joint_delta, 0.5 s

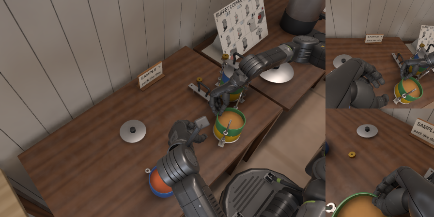R joints 77 18 -76 101 66 -68 70, 426 105 94, -38 34 -86, 89 38 -24, 0, tips 18 41 124, 21 54 125, 4 53 125, -11 45 119, -28 51 110. L joints 70 98 -52 112 133 -63 24, 367 326 271, -21 -73 -65, -98 12 17, 21, tips 15 -29 124, 21 -64 125, 4 -65 125, -13 -65 121, -28 -68 109. Torso joints 247. Base. Camera 181 647 883, 43 -40 -81, -70 -72 -1

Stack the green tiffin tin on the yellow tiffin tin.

R512491487505479478512500t501531483i499487494m500491496r500498499l500500500 L500500500500500500501500t500501500i499500500m500500500r499500500l500500500 B500500500
